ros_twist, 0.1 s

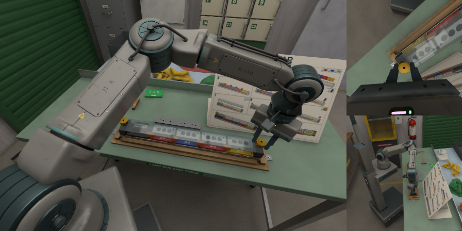R 6 -569 78, 0 0 -100, 95 31 0, 31. Base. Camera -132 -162 509, 62 -35 -71, -48 -88 1

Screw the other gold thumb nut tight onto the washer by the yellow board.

twist: {linear: {x: 0.000, y: 0.000, z: 0.000}, angular: {x: 0.00, y: 0.00, z: 0.00}}
gripper: {position: 0.001}
cmd_vel: {linear: {x: 0.000, y: 0.000}, angular: {z: 0.00}}
